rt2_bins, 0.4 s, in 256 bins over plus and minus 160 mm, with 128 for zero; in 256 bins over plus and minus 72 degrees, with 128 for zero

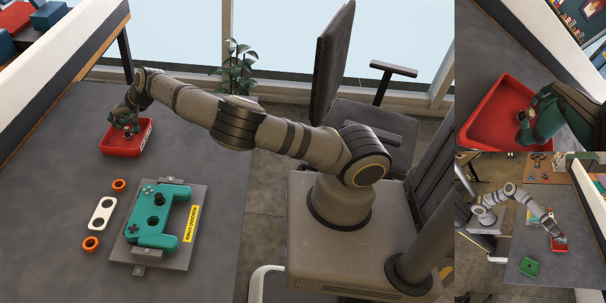R 638 -178 910, 0 0 -100, 96 -29 0, 19, tips 13 17 90, 14 61 92, 5 36 62. Base. Camera 263 524 1560, 8 -71 -70, -99 -13 1

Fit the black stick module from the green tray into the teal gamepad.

0 115 118 162 128 128 128 194 128 128 128 128 128 128 128 128 128 128 128 128
